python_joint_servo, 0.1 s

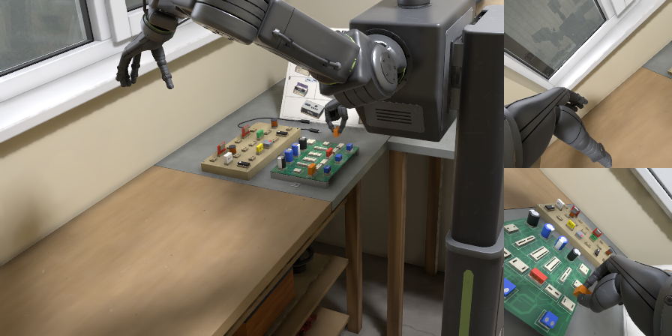R joints 77 89 -121 127 15 -39 79, 375 -349 80, 0 0 -100, 100 -1 0, 3, tips 13 28 104, 14 48 105, 6 38 53, -9 35 47, -18 35 43. L joints -22 127 33 115 95 -55 51, 501 266 416, 0 0 -100, -100 0 0, 81, tips 13 10 103, 18 -89 104, 3 -90 105, -11 -90 102, -24 -88 86. Torso joints 791. Base. Camera -308 1170 796, 49 -75 -44, -86 -51 -9
right.servo_j([1.342, 1.549, -2.103, 2.212, 0.255, -0.680, 1.385])
right.gripper.move(0.003)
right.move_thumb(0.013, 0.028, 0.104)
right.move_index(0.014, 0.048, 0.105)
right.move_middle(0.006, 0.038, 0.053)
right.move_ring(-0.009, 0.035, 0.047)
right.move_little(-0.018, 0.035, 0.043)
left.servo_j([-0.383, 2.210, 0.572, 2.013, 1.653, -0.953, 0.896])
left.gripper.move(0.081)
left.move_thumb(0.013, 0.010, 0.103)
left.move_index(0.018, -0.089, 0.104)
left.move_middle(0.003, -0.090, 0.105)
left.move_ring(-0.011, -0.090, 0.102)
left.move_little(-0.024, -0.088, 0.086)
torso.move(0.791)
base.move(0.000, 0.000, 0.000)

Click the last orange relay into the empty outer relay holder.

right.servo_j([1.293, 1.532, -2.129, 2.198, 0.147, -0.666, 1.479])
right.gripper.move(0.000)
right.move_thumb(0.013, 0.039, 0.100)
right.move_index(0.015, 0.037, 0.100)
right.move_ring(-0.009, 0.036, 0.047)
left.servo_j([-0.384, 2.211, 0.572, 2.012, 1.652, -0.952, 0.896])
